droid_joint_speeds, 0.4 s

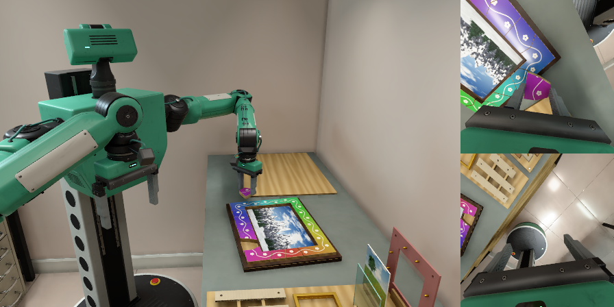R joints 85 49 -58 123 -77 115 -104, 448 -225 293, 0 -1 -100, 0 -100 1, 110. L joints 53 87 -68 140 77 -82 -44, 343 366 71, -1 0 -100, -99 13 1, 50. Torso joints 558. Base. Camera 981 -581 638, -57 75 -35, 80 60 -1

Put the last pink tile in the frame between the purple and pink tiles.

[0.00, 0.00, 0.00, 0.00, 0.00, 0.00, 0.00, 0.00, 0.24, -0.59, -0.10, -0.15, -0.05, -0.31, -0.95, 0.63, -0.001, 0.000, 0.000, 0.000]
